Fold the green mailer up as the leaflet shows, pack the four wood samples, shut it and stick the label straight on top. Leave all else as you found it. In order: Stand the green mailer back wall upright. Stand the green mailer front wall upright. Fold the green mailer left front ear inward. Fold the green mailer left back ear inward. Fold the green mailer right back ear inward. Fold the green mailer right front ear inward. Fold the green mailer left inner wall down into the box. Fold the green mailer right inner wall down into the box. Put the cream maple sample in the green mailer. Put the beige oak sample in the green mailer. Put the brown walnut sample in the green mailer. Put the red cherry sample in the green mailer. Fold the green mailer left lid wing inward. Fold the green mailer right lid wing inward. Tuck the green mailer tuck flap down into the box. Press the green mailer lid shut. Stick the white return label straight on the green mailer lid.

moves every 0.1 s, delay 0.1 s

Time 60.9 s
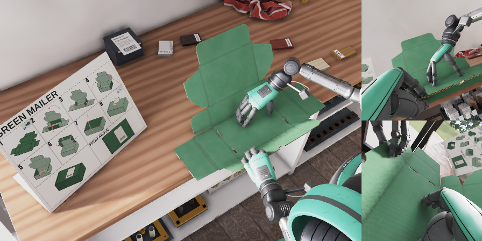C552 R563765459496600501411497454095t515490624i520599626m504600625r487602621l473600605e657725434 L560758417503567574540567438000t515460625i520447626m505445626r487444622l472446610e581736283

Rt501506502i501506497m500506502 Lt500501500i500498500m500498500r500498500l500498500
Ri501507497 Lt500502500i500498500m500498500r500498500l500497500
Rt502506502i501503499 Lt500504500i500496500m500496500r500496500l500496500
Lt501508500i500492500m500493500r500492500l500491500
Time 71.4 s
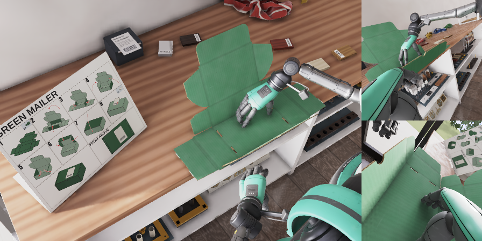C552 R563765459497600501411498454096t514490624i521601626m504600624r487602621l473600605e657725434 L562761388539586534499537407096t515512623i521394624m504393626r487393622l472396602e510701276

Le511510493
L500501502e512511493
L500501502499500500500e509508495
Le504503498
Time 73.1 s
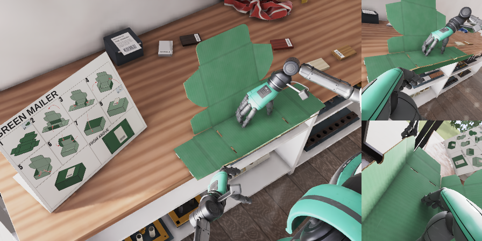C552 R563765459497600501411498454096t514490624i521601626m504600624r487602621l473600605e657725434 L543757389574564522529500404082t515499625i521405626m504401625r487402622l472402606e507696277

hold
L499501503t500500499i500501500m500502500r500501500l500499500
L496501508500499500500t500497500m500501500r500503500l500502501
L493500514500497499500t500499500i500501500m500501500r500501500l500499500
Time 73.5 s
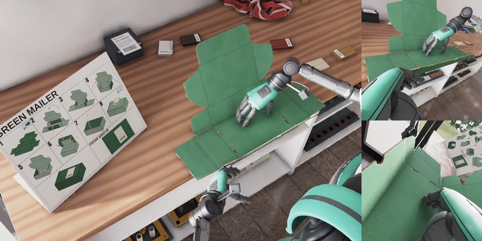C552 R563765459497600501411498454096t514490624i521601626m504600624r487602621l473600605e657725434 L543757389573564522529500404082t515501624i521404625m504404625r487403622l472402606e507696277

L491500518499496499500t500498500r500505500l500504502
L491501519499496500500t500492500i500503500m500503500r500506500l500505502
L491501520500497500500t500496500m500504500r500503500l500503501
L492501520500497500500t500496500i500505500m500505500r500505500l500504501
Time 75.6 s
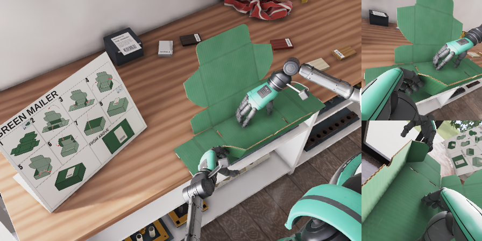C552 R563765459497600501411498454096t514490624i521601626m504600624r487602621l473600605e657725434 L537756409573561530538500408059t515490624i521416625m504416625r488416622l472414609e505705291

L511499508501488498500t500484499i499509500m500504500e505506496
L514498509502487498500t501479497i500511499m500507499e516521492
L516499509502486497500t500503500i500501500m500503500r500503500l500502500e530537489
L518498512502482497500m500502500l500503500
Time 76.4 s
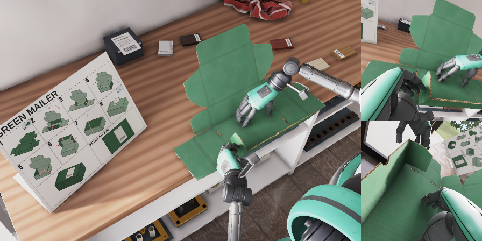C552 R563765459497600501411498454096t514490624i521601626m504600624r487602621l473600605e657725434 L547754417559555560571500430043t515482625i521424625m504424625r488423622l472421609e528727286

L507502515t500495500i500501500m500505500r500505500
L504502510t500496500i500499500m500505500r500505500l500504500
L502501506500501500500t500501500m500505500r500505500l500504500
Lt501496499i500503500m500501500r500505500l500506500
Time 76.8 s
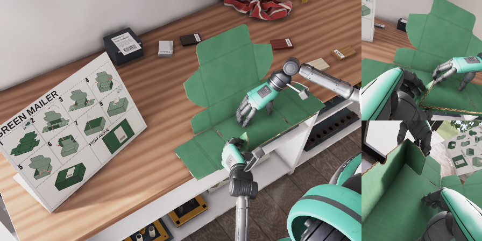C552 R563765459497600501411498454096t514490624i521601626m504600624r487602621l473600605e657725434 L551754422558553561573500431036t515478625i521426625m504429625r488429622l472425609e533732291

L500501504500501499500t501490498i500507499m500502499r500503500
L500501504500502499500t501492498i500505499m500501499
L500501504t501493499i500504500m500503499r500501500l500502500
L499501504500501500500t501494499i500504499
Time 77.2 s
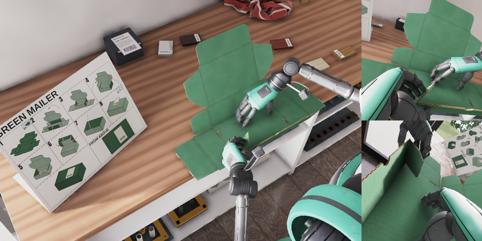C552 R563765459497600501411498454096t514490624i521601626m504600624r487602621l473600605e657725434 L551754423560553560571500430029t515474624i521429625m504431625r488433622l472431610e531731292

L500501504500501500500t501493499i500505499
L500501504499501500500t501492499i500505499m500503500r500502500l501502500
L500501505499501500500t501492498i500505499
L500501505500502500500t501491498i500506499m500503499r500502500l500502500
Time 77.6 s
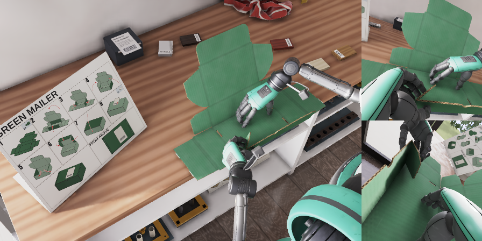C552 R563765459497600501411498454096t514490624i521601626m504600624r487602621l473600605e657725434 L552754423561553559570500429023t515471623i521432624m504433625r488434622l472432610e530731292

L500501505t501491498i500506499m500504499r500502500l500502500
L500502504t501491498i500506499
L500502504499501500500t501491498i499506499m500503500r500502500l500502500
Lt501491498i499506499m500503500r500502500l500502500
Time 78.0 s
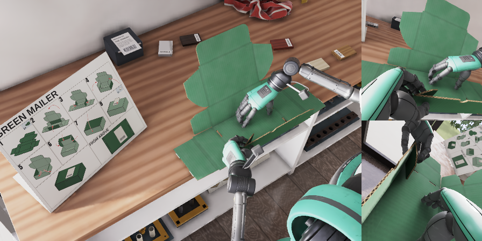C552 R563765459497600501411498454096t514490624i521601626m504600624r487602621l473600605e657725434 L552754424562553558569500427013t515464622i521437624m504437624r488437622l472435610e529731293

Lt501491498i500506499m500504500r500503500l500503500
Li500506498m500504499r500503500
Lt500492498i500506498m500504499r500503500l500503500
L498501503t500494498i500505499
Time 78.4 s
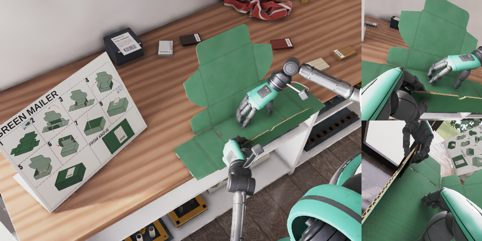C552 R563765459497600501411498454096t514490624i521601626m504600624r487602621l473600605e657725434 L553754424562553558568500427004t516460622i521441623m504440624r488440622l472438610e529731294

L497501504500497500500t500498499i500501500m500501500r500501500l500499500
L496501504500494500500t500500499i500499500m500499500r500499500
L495501503500493499500t500500499i500498500m500498500r500498500l500497500
L493501502500493500500t500498500i500500499m500499500r500499500l500499500
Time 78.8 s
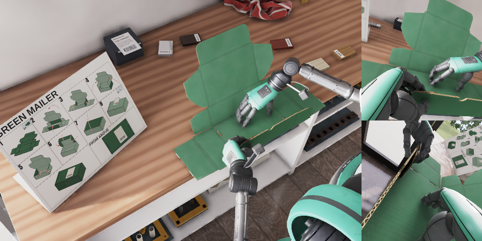C552 R563765459497600501411498454096t514490624i521601626m504600624r487602621l473600605e657725434 L552754425559553561572500430007t516462622i521441624m504440624r488440622l472438610e532732294

L490502500500493500500t500497500i500500499m500499500r500499500l500499500
L489502498499494500500t500499499i500498500m500497500r500497500l500497500
L488501497499495500500t500507499i500490501m500490500r500490500l500490500
L488501496500497500500t500504500i500494502m500496501r500495500l500495500
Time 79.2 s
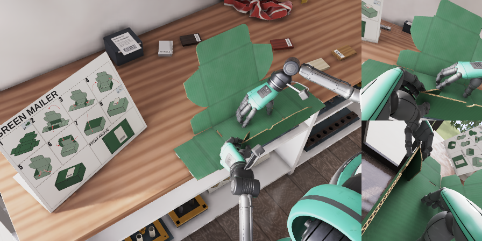C552 R563765459497600501411498454096t514490624i521601626m504600624r487602621l473600605e657725434 L548754424553553566578500437013t515466623i521438624m504438624r488437622l472435610e538735292

L487501492t500510501i500492501m500493501r500492500l500492500e491492489
L485500488500502500500t500508501m500497501r500496500l500496500
L483498485499511500500t500515500i500491500m500491500r500491499l500491500
L480498483499519501500t500513500m500493500
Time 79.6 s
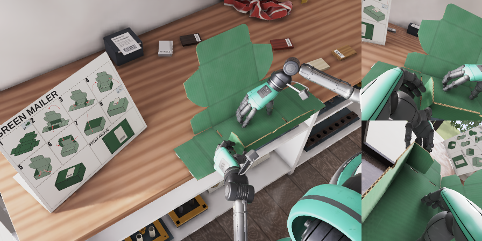C552 R563765459497600501411498454096t514490624i521601626m504600624r487602621l473600605e657725434 L543754419554553566577500436034t515478624i521429625m504430625r488428622l472426610e534731287

L475498490499516500500t500506500i500496500
L474500499499509499500t500499500i500499500r500498500
L478501505499506499500m500499500e474473511
L479500506500505500500e479476512
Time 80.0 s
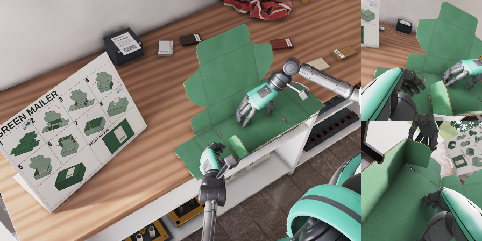C552 R563765459497600501411498454096t514490624i521601626m504600624r487602621l473600605e657725434 L534753415565554553563500423047t515485624i521423625m504423625r488422621l472421610e512713287

L478500506500505500500e481477512
L472501511499505500500e488489514
L466502519499505499500
L464501527500506499500
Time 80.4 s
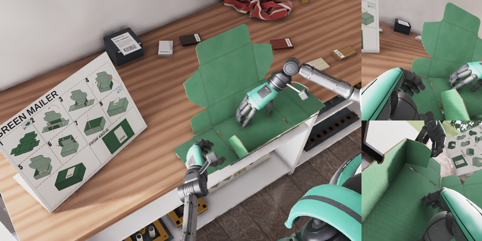C552 R563765459497600501411498454096t514490624i521601626m504600624r487602621l473600605e657725434 L524753418569554548558500418046t515484624i521423625m504423625r488422621l472421610e505705292

L464501537500504501500
L466501546499501502500
L466502551498499503500
L467503553497499504500
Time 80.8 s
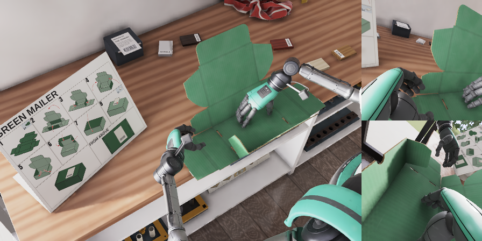C552 R563765459497600501411498454096t514490624i521601626m504600624r487602621l473600605e657725434 L509753434571555545553500415046t515484624i521423625m504423625r488422621l472421610e506711308

L469504553495499506500e506491565
L476506553494499508500e510484567
L494508549494501509500e515484560
L510509541495503509500e518487548
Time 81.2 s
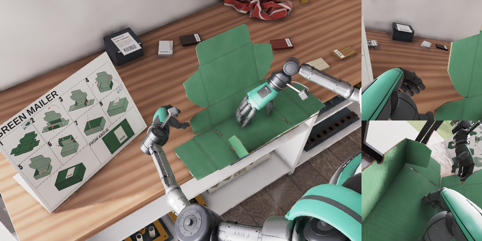C552 R563765459497600501411498454096t514490624i521601626m504600624r487602621l473600605e657725434 L498755455566563541553499415046t515484624i521423625m504423625r488422621l472421610e509709335

L510506524
L503503510499500503500
hold
hold
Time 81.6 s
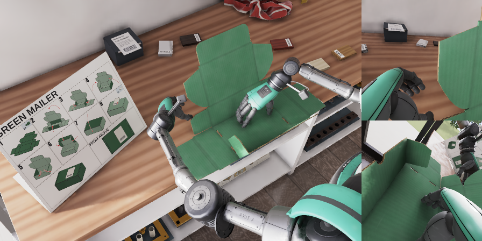C552 R563765459497600501411498454096t514490624i521601626m504600624r487602621l473600605e657725434 L502756463562569537551500414046t515484624i521423625m504423625r488422621l472421610e514706348

hold
hold
L498503502
hold
hold
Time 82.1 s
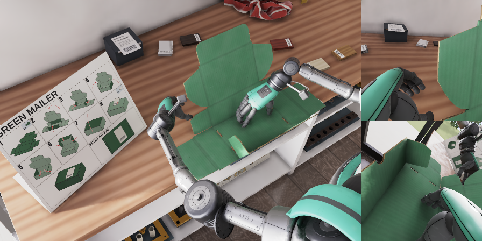C552 R563765459497600501411498454096t514490624i521601626m504600624r487602621l473600605e657725434 L501757463562569537551500414046t515484624i521423625m504423625r488422621l472421610e514705348

L500502501
L506502493499502500500
L513503483499505500500
L517504479500507499500t500500501
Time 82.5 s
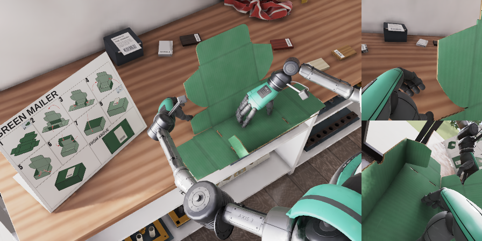C552 R563765459497600501411498454096t514490624i521601626m504600624r487602621l473600605e657725434 L503757461562569536550500413046t515484624i521423625m504423625r488422621l472421610e513706346

L519503481500508498500
L521501485501510497500
L522500488501510497500
L515500494500507498500
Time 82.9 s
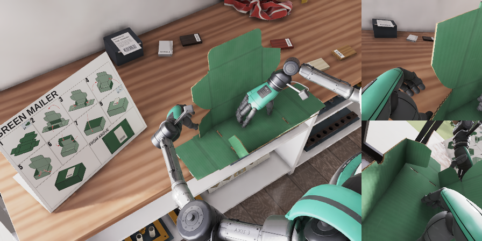C552 R563765459497600501411498454096t514490624i521601626m504600624r487602621l473600605e657725434 L511757452567568529540500408046t515483625i521423625m504423625r488422621l472421610e510709337

Lt500501500
hold
Lt501502500
Lt501503500
